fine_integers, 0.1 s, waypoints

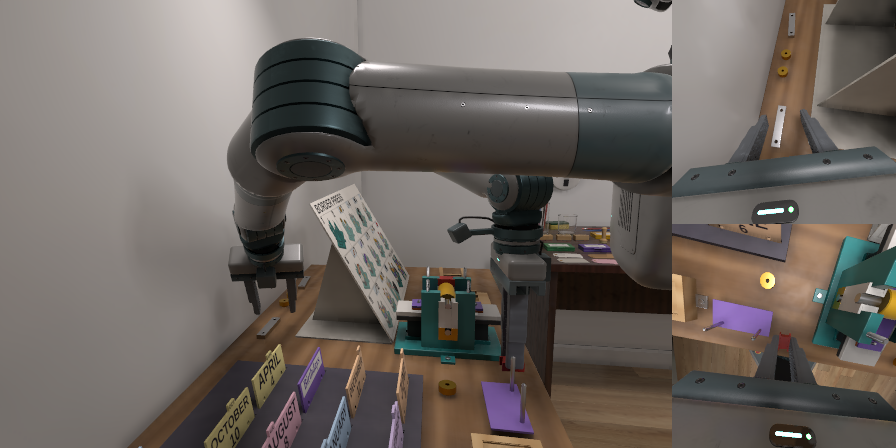R 282 133 42, 0 0 -100, 24 -97 0, 20. L 730 85 52, 26 -53 -81, -90 -45 0, 60. Camera 281 793 363, 39 -90 -17, -92 -39 -3
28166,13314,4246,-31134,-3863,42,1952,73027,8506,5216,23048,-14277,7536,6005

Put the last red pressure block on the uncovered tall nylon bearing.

31551,11450,13567,-31139,-3862,41,0,73015,8483,5232,22889,-14396,7583,6005
